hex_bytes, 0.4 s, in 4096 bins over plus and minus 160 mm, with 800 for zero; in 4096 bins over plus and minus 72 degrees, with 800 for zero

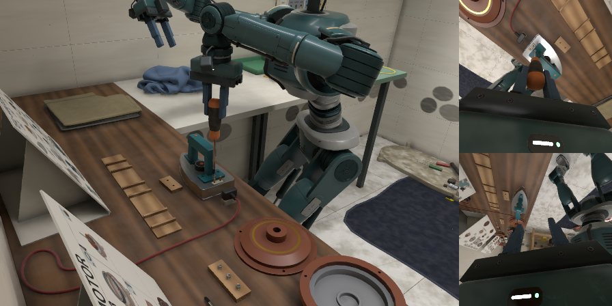R -177 242 1111, 41 83 -38, 46 17 87, 50. L -20 333 818, 0 100 0, -90 0 44, 28. Base. Camera 558, 2 48 88, 100 -4 0

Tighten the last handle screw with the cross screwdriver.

8008008008008008008B88097FF80D80180432FED6800800800
